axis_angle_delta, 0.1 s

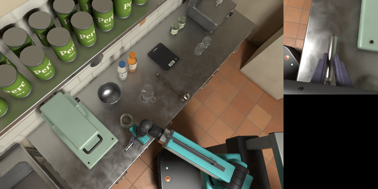R 569 -220 47, 25 25 -93, 71 -70 0, 19. Camera 627 -74 1408, -9 -34 -94, -100 3 9

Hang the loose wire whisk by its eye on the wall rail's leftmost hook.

position: 0.8 -0.5 1.7; rotation: -0.55 -0.84 0.00 1.6; gripper: 0.0
